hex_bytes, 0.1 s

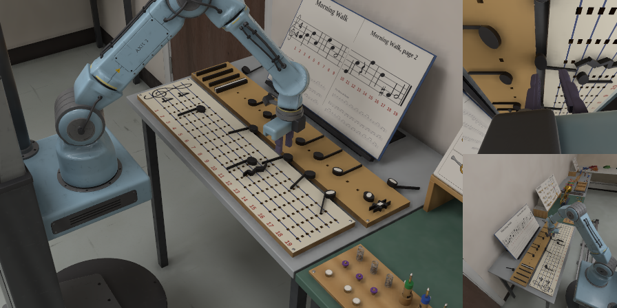R 139 989 1331, 0 100 -1, -70 -1 -71, 28. Base. Camera 1038, 0 61 79, 100 1 0

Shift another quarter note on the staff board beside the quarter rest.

80D7DE81A8008008009C5800800800
